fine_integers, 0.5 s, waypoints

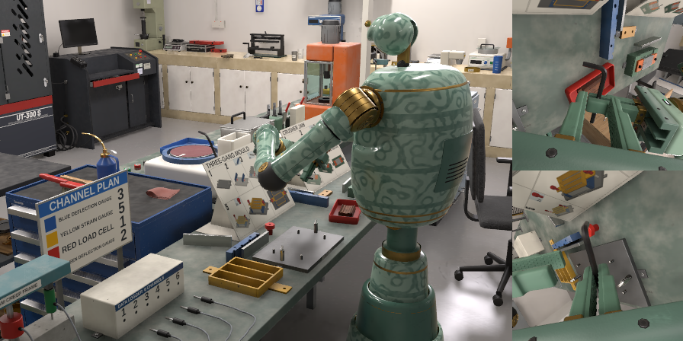R 417 3 976, -1 71 -71, 0 -71 -71, 5. L 440 38 1010, -1 -70 -71, -1 -71 70, 26. Base. Camera -962 1676 1669, 67 -69 -29, -72 -70 -1
41688,276,97588,-23549,-7,154,504,44042,3757,101011,23624,-137,-53,2626,0,0,0

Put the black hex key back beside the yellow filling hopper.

41709,236,97579,-23543,-7,154,0,44645,465,98450,23557,-268,-48,2626,-4,-9,-2
